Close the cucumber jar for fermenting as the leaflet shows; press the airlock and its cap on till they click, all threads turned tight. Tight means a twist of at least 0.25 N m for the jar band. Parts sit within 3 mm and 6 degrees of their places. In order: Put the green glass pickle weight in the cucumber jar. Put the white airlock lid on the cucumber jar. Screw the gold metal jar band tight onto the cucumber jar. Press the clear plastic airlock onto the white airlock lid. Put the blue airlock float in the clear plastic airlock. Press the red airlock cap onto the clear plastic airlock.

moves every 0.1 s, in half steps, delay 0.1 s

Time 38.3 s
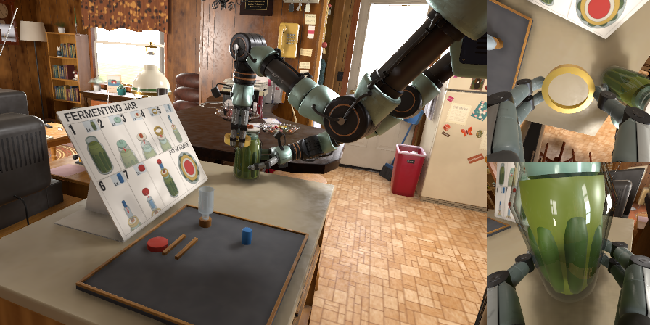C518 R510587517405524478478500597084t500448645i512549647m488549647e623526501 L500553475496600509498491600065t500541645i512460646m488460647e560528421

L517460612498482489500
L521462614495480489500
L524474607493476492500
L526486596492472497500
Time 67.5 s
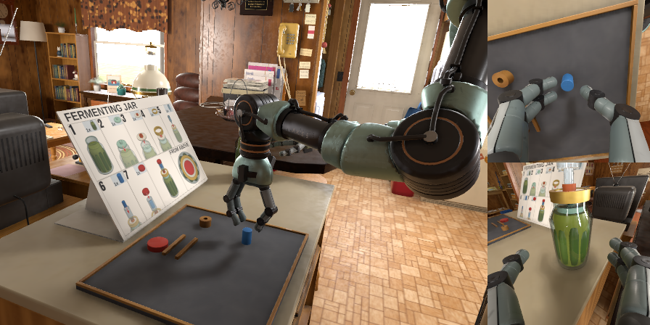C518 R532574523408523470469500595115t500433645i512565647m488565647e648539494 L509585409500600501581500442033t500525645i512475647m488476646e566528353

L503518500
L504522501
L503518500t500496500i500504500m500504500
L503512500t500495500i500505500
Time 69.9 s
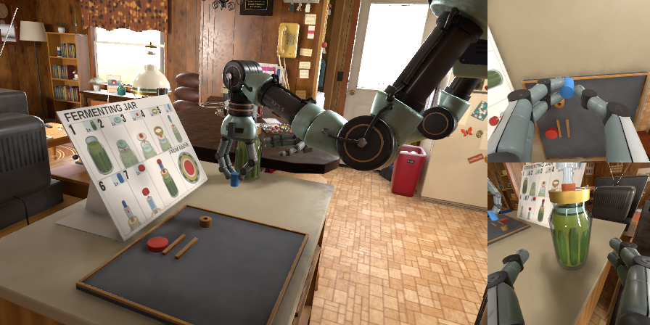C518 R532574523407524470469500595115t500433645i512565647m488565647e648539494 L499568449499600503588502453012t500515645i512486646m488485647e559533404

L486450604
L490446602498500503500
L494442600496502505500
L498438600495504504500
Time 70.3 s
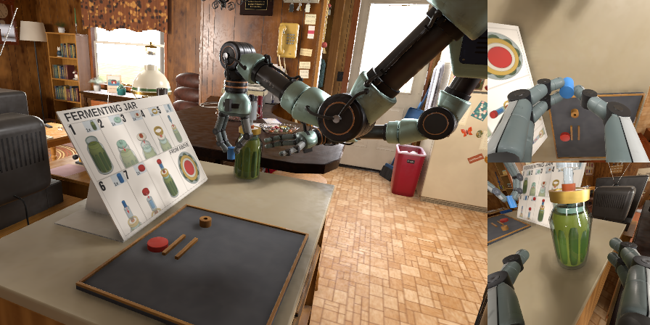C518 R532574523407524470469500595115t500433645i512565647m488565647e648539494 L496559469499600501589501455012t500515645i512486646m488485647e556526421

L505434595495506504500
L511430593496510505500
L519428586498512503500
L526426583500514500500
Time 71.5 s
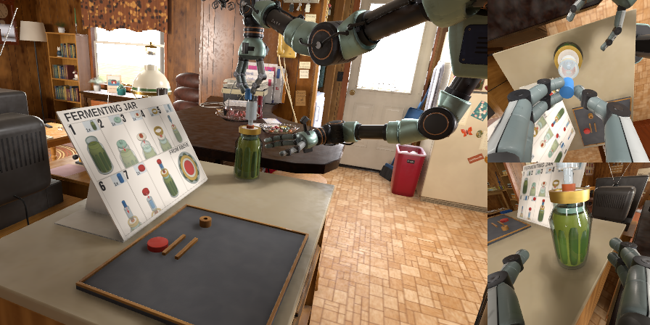C518 R532574523407523470469500595115t500433645i512565647m488565647e648539494 L506525513500600499578500438012t500515645i512486646m488485647e554490453

L502498497
hold
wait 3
L504498495
hold
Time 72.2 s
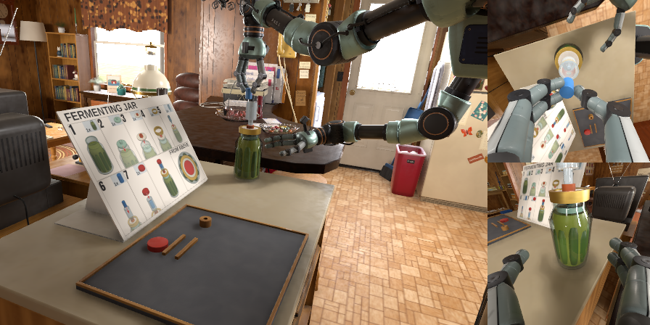C518 R532574523407523470469500595115t500433645i512565647m488565647e648539494 L506525513500600500578500438012t500515645i512486646m488485647e554491453

hold
hold
L510502507500500503500
L515506516502500504500
L518510516502500504500
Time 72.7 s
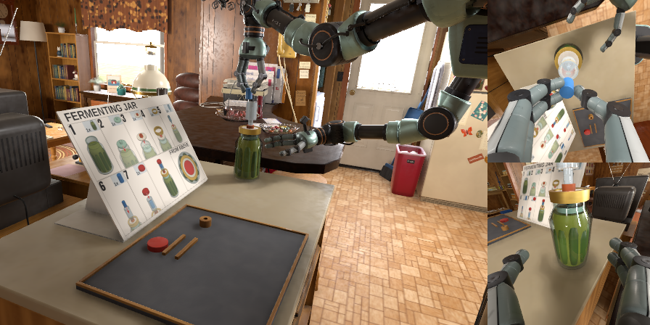C518 R532574523408523470469500595115t500433645i512565647m488565647e648539494 L507525513499600500578501438012t500515645i512486646m488485647e555491453

L513514509
L508518503502500501500
L501520498
L501518496
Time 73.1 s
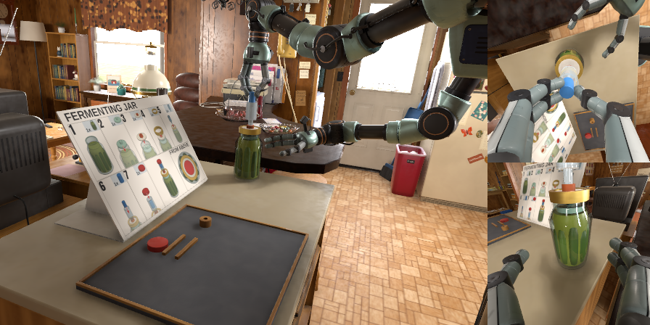C518 R532574523407523470469500595115t500433645i512565647m488565647e648539494 L510529517498600501578503438012t500515645i512486646m488485647e557493454

L501512496
L502506497
hold
hold
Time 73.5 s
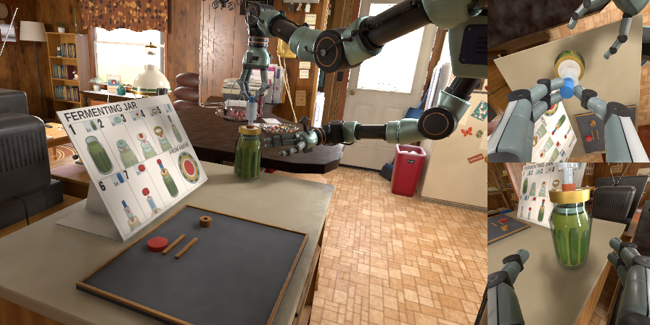C518 R532574523408523470469500595115t500433645i512565647m488565647e648539494 L509532516498600502578503438012t500515645i512486646m488485647e558494454

hold
L502500497
L502502497t500496499i500504499m500504499
Lt500499500i500501500m500501500
Lt500501500i500499500m500499500
Lt500503500i500498500m500498500
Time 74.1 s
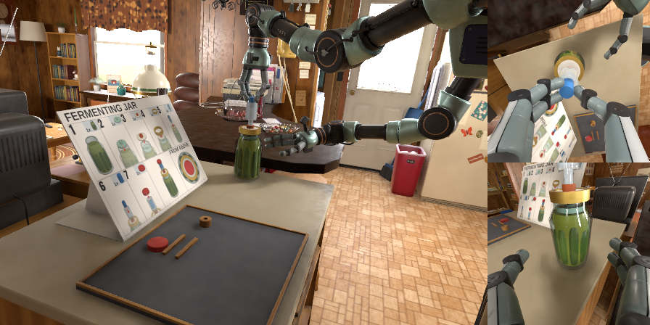C518 R532574523407523470469500595115t500433645i512565647m488565647e648539494 L509532516497600502578503438012t500514645i512485647m488485647e558494454

Lt500503500i500496500m500496500
Lt500503500i500495500m500495500
hold
Li500496500m500496500
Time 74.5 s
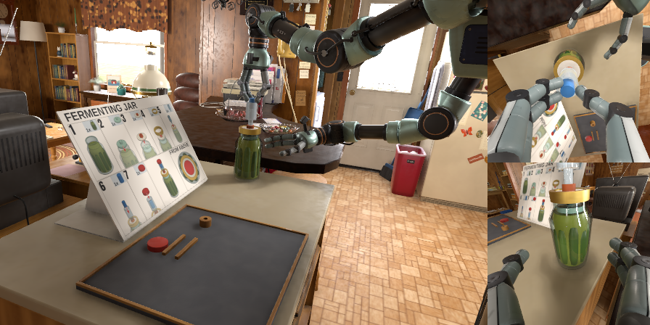C518 R532574523407523470469500595115t500433645i512565647m488565647e648539494 L510532516497600502578503438019t500519646i512483646m488482646e558494454

Li500497500m500496500
Li500497501
Lm500498501
Lm500501501
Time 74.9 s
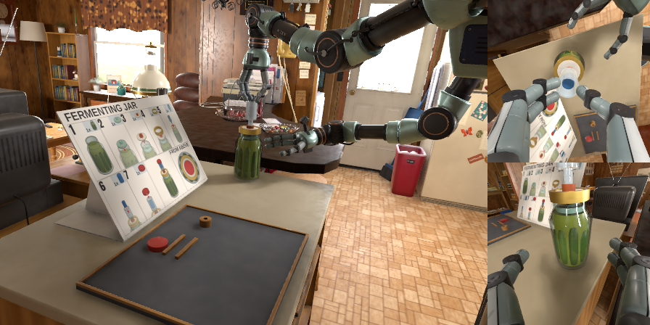C518 R532574523407523470469500595115t500433645i512565647m488565647e648539494 L510532516498600502578503438023t500519646i512481646m488478646e558494454

hold
L501496498t500501500i500501500m500502500
L500484497
L499474494t500504500i500498500m500498500
L486470482499496502500t500512500i500489500m500489500
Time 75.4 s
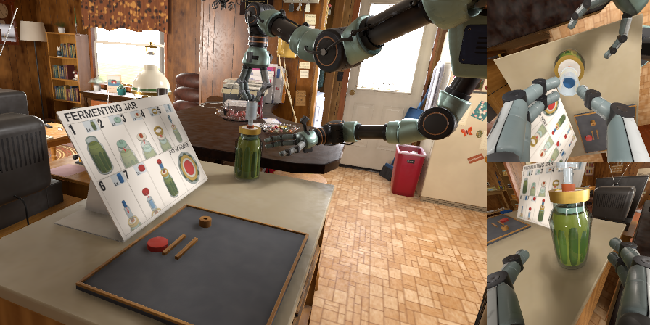C518 R532574523407523470469500595115t500433645i512565647m488565647e648539494 L509530516497600501578503438023t500520646i512480647m488480647e557493454

L468474466499488502500t500515500i500485500m500486500
L446488445500480500500
L432508428498474499500
L427522414498468499500
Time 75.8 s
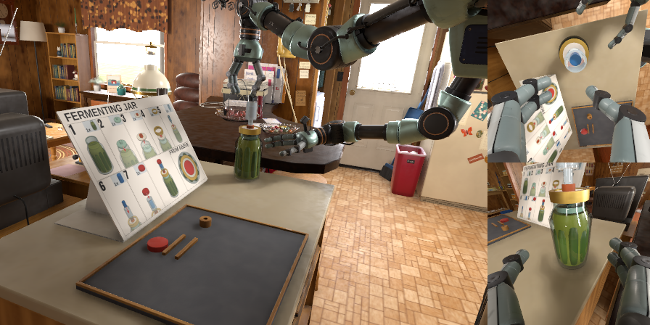C518 R532574523407523470469500595115t500433645i512565647m488565647e648539494 L500527508497600501585503447051t500534646i512466647m488467647e553493451

L433532412501466498500
L440538406501462498500
L445540405501462498500
L453542406501462498500
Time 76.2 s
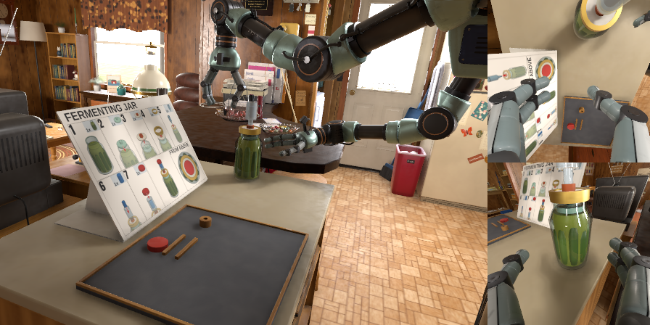C518 R532574523408523470469500595115t500433645i512565647m488565647e648539494 L485534489498600500596502471053t500536646i512465647m488466647e544500440

L459546403501460498500
L464550400501458498500
L469550400500458500500
L474550397498458499500
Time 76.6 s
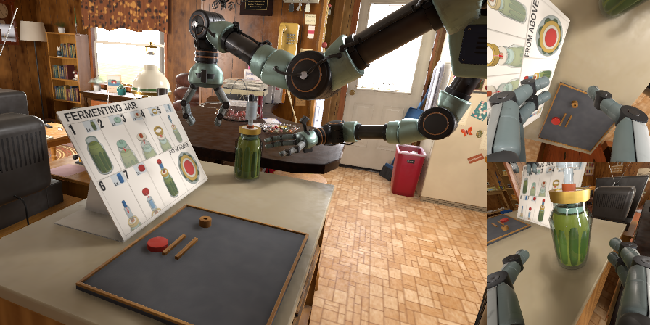C518 R532574523408523470469500595115t500433645i512565647m488565647e648539494 L475547465500600500600500505053t500536646i512465647m488466647e539510421

L477550396500458497500
L481552397501456498500
L485552395500454500500
L488550397500456500500
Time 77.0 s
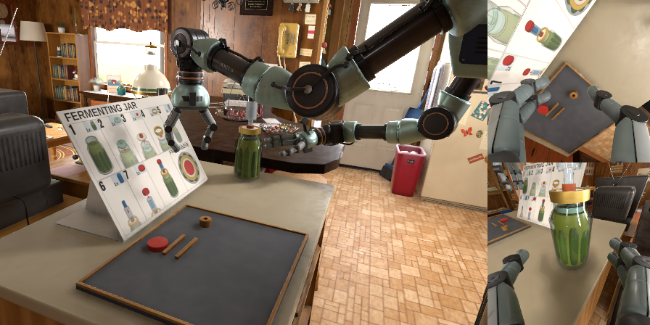C518 R532574523408523470469500595115t500433645i512565647m488565647e648539494 L471557446501600501594499534053t500536646i512465647m488466647e537515408

L488552395498456499500
L490552396498456499500
L488552397500454500500
L487552399499456502500
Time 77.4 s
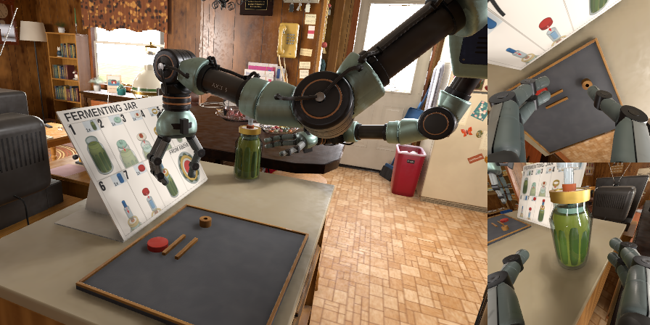C518 R532574523408523470469500595115t500433645i512565647m488565647e648539494 L467569423501600500578499563053t500536646i512465647m488466647e538519390

L486552403499458502500
L488554415499462502500
L491550434500472503500
L495546459500484503500
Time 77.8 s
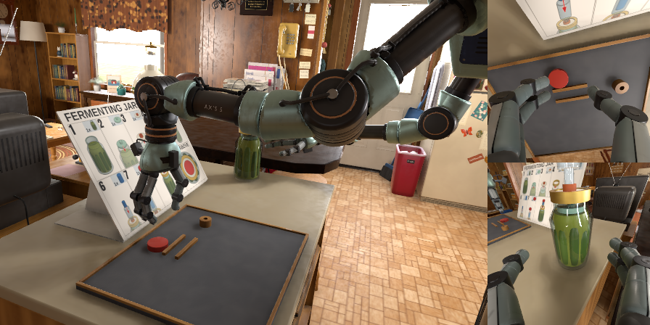C518 R532574522408524470469500595115t500433645i512565647m488565647e648539494 L464581404501600500556500583053t500536646i512465647m488466647e538518377

L499540482499492502500
L501524496
L503514500
hold
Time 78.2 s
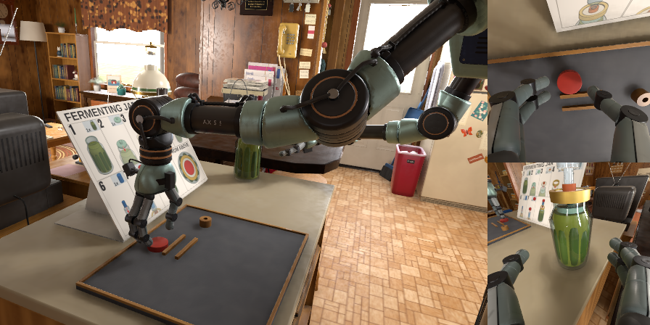C518 R532574523408524470469500595115t500433645i512565647m488565647e648539494 L463589399500600500551500586053t500536646i512465647m488466647e538518376

hold
L504496501
hold
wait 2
L503496502
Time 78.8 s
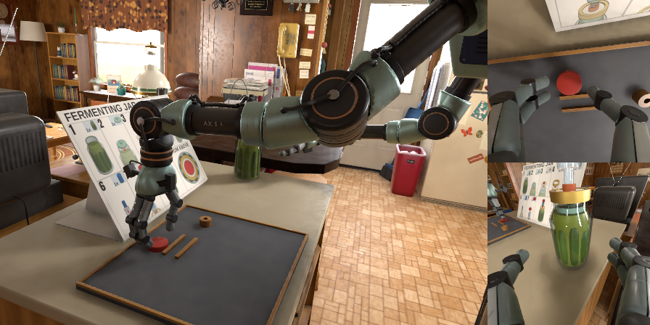C518 R532574523408524470469500595115t500433645i512565647m488565647e648539494 L463589400500600500551500586053t500536646i512465647m488466647e539518377

L502496504
hold
hold
hold
L504508501
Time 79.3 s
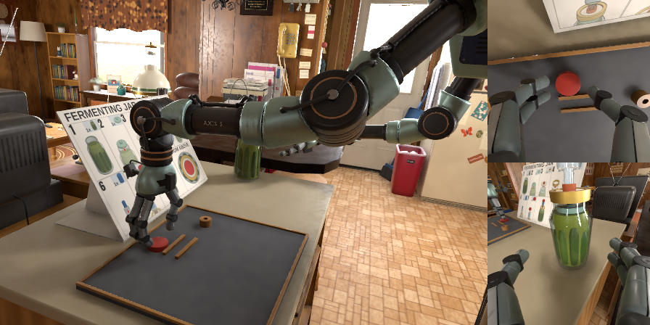C518 R532574523408524470469500595115t500433645i512565647m488565647e648539494 L463589400500600500551500586053t500536646i512465647m488466647e538518377

L506520499
L504524501
L502520501t500496500i500504500m500505500
L502510501t500495500i500505500m500506500
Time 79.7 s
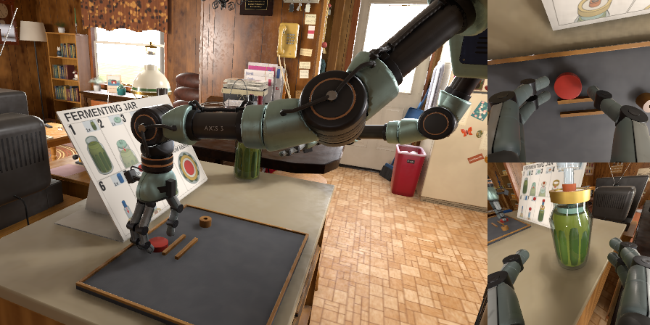C518 R532574522408524470469500595115t500433645i512565647m488565647e648539494 L463593400500600500551500586053t500536646i512465647m488466647e538519379

L503502500t500495500i500505500
Lt500494500i500505500m500506500
Lt500494500i500506500m500506500
Lt500494500i500506500m500506500
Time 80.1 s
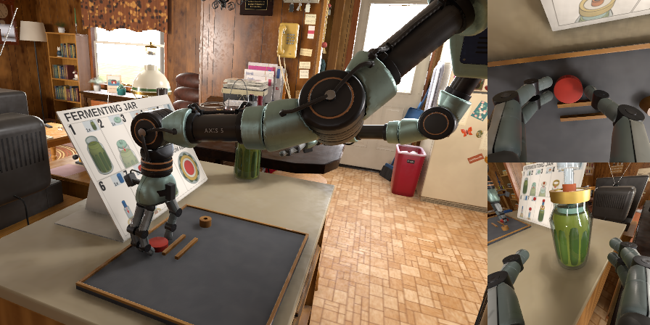C518 R532574522408523470469500595115t500433645i512565647m488565647e648539494 L463594400500600500551501586044t500531646i512470647m488470647e538518379

Lt500494500i500506500m500506500
Lt500499500i500506500m500501500
Lt500493498i500504499m500505499
L503500500t500487496i500509497m500510497
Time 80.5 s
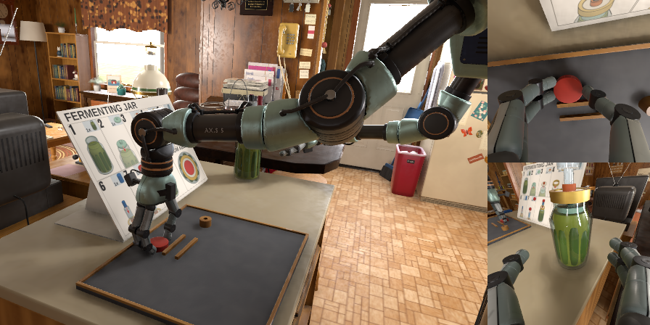C518 R532574523407523470469500595115t500433645i512565647m488565647e648539494 L463594400500600500551500586037t500528646i512475647m488473647e538518379

L504488501t500481494i500512496m500513496
L506472505500502500500i500512496m500513496
L509454519500512500500i500513496m500514496
L514440542500526500500t500483494
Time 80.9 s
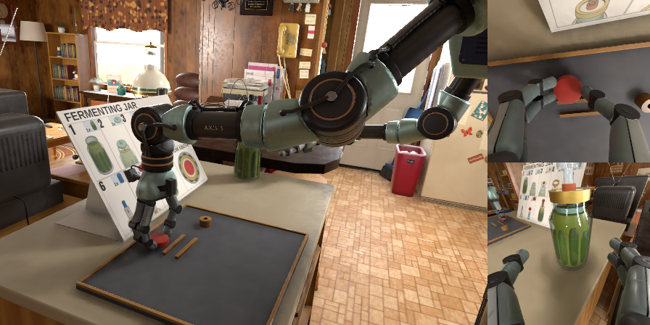C518 R532574523408524470469500595115t500433645i512565647m488565647e648539494 L463591401500600500552500585034t500526646i512475647m488474647e539519378

L521438570498540499500
L525436595498550499500
L528438604498552499500
L528440607498552499500
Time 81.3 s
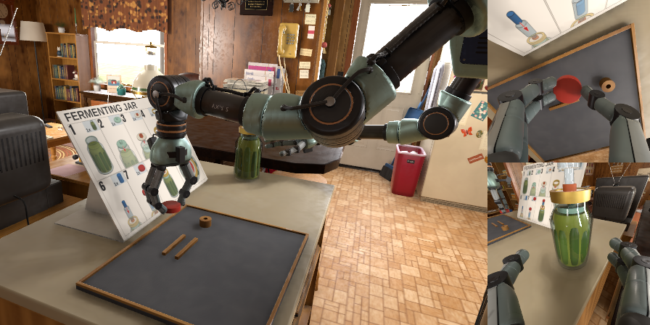C518 R532574523408524470469500595115t500433645i512565647m488565647e648539494 L468576420500600499579501561034t500525645i512475647m488474647e540521386

L528444607501548498500
L531446607501544498500
L532446608501540498500
L533444611501538498500
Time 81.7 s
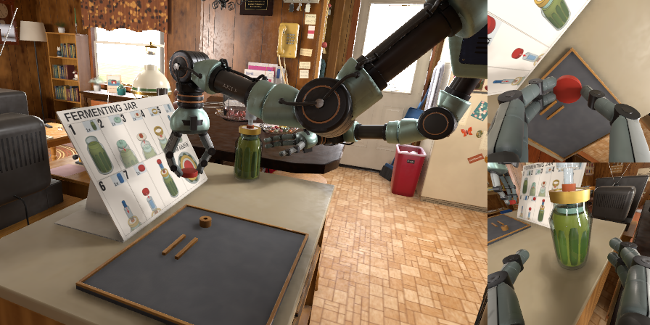C518 R532574523408524470469500595115t500433645i512565647m488565647e648539494 L474564444501600499595500530034t500525645i512475647m488474647e541520404

L534446606500536500500
L538448607502536501500
L542446608502536501500
L545444605500536500500
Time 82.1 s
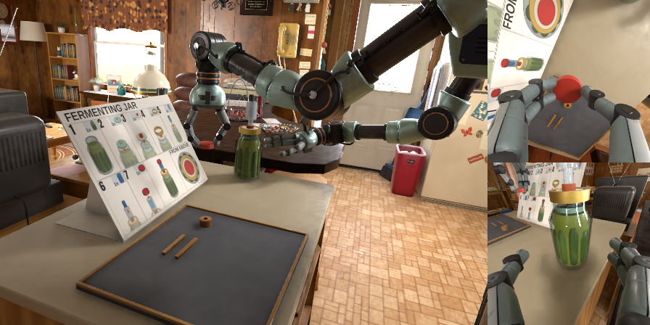C518 R532574523407523470469500595115t500433645i512565647m488565647e648539494 L481555465500600500600500507034t500525645i512475647m488474647e543517417

L546444600500536500500
L548444600500538503500
L552444598500540503500
L555442595502542501500
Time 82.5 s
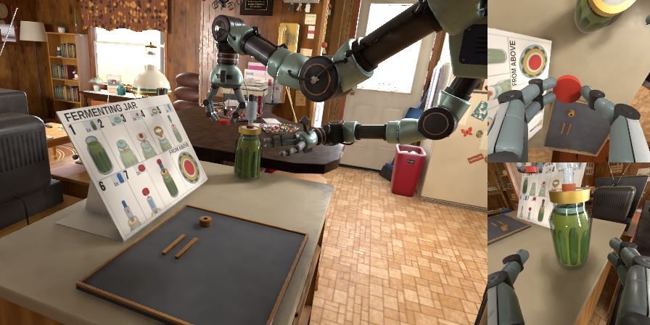C518 R532574523407523470469500595115t500433645i512565647m488565647e648539494 L491543487499600500598501478034t500525645i512475647m488474647e548509435

L553446586500540500500
L550452574500536500500
L540462557500530500500
L529472538501522498500
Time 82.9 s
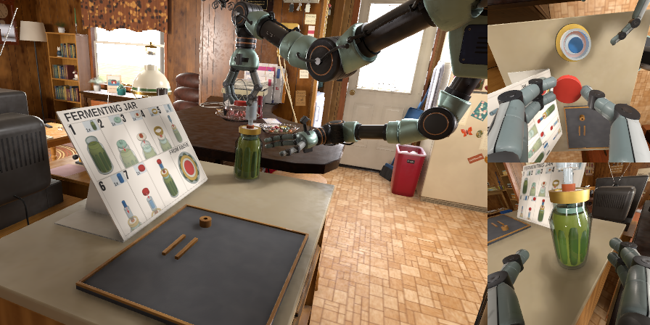C518 R532574523407523470469500595115t500433645i512565647m488565647e648539494 L502532506499600500587501451034t500525645i512475647m488474647e553499448

L518482523501512498500
L512490511501506498500
L506494502500504500500
hold
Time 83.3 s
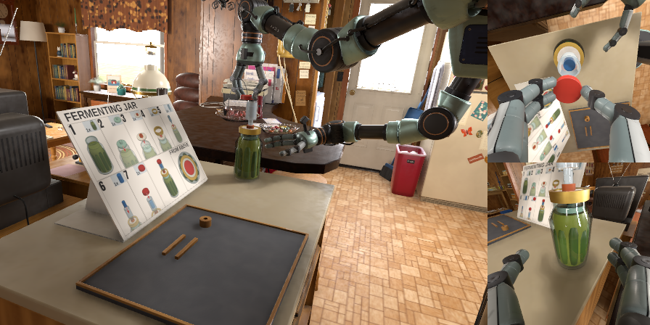C518 R532574523407523470469500595115t500433645i512565647m488565647e648539494 L505529511500600500583500444034t500525645i512475647m488474647e554494452

hold
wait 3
L500500493
hold
hold
